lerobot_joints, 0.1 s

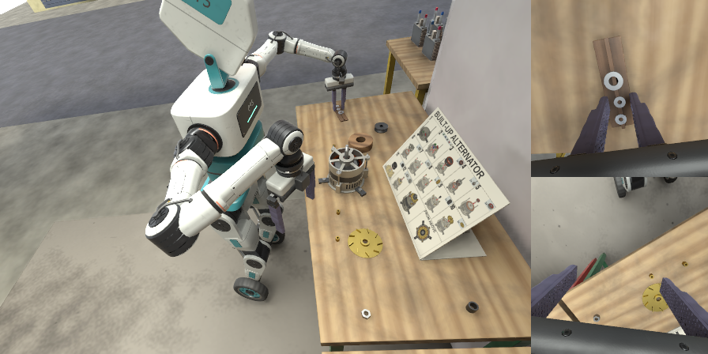R joints 117 68 -94 119 -70 103 -103, 359 -299 248, 0 0 -100, 40 91 0, 128. L joints 86 88 -102 92 -91 74 -62, 371 547 25, 0 0 -100, -92 -39 0, 32. Torso joints 397. Base. Camera 521 -756 887, -32 63 -71, 94 29 -16
{"right_j1.pos": 117.3, "right_j2.pos": 67.9, "right_j3.pos": -94.1, "right_j4.pos": 119.3, "right_j5.pos": -70.4, "right_j6.pos": 103.3, "right_j7.pos": -102.8, "right_grip.pos": 100, "left_j1.pos": 86.1, "left_j2.pos": 87.6, "left_j3.pos": -101.8, "left_j4.pos": 92.0, "left_j5.pos": -90.8, "left_j6.pos": 74.4, "left_j7.pos": -62.5, "left_grip.pos": 25, "t1.pos": 396.6, "forward.pos": 0.0, "left.pos": 0.0, "turn_left.pos": 0.0}

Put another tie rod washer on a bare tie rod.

{"right_j1.pos": 117.2, "right_j2.pos": 67.9, "right_j3.pos": -94.1, "right_j4.pos": 119.3, "right_j5.pos": -70.4, "right_j6.pos": 103.3, "right_j7.pos": -102.8, "right_grip.pos": 100, "left_j1.pos": 86.1, "left_j2.pos": 87.6, "left_j3.pos": -101.8, "left_j4.pos": 92.0, "left_j5.pos": -90.8, "left_j6.pos": 74.4, "left_j7.pos": -62.5, "left_grip.pos": 0, "t1.pos": 396.6, "forward.pos": 0.1, "left.pos": -0.1, "turn_left.pos": 0.0}
